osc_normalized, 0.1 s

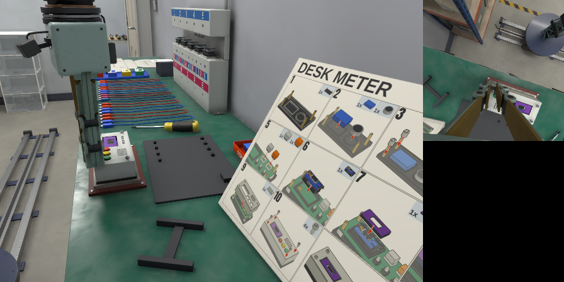R 732 173 79, 0 0 -100, -88 48 0, 15. Base. Camera 1214 -178 346, -48 79 -40, 85 52 1

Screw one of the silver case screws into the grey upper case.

[0.010, -0.003, 0.001, 0.000, 0.000, 0.237, 0.84, 0.000, 0.000, 0.000]
